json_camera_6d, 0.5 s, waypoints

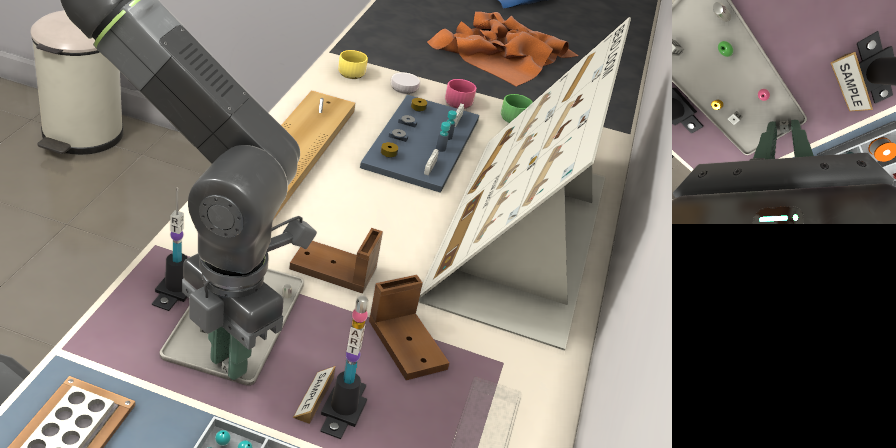R -119 150 985, -11 79 61, 70 49 -51, 20. Camera 1571, 11 -79 -61
{"arm": {"position": [-0.119, 0.150, 0.985], "rotation": [0.703, -0.371, 0.607, 0.703, 0.492, -0.514], "gripper": 0.020}}

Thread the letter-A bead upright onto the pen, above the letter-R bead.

{"arm": {"position": [-0.118, 0.151, 0.986], "rotation": [0.703, -0.371, 0.606, 0.702, 0.492, -0.514], "gripper": 0.014}}
